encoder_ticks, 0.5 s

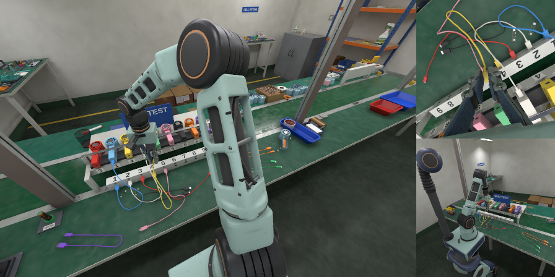R joints 12 31 36 102 -23 54 52, 504 130 187, 2 0 -100, 32 95 0, 11. Torso joints 323. Base. Camera -5 99 716, 67 -32 -67, -43 -90 0
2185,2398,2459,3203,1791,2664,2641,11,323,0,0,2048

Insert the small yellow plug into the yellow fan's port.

2054,2531,2480,3022,1722,2735,2574,0,323,0,0,2048
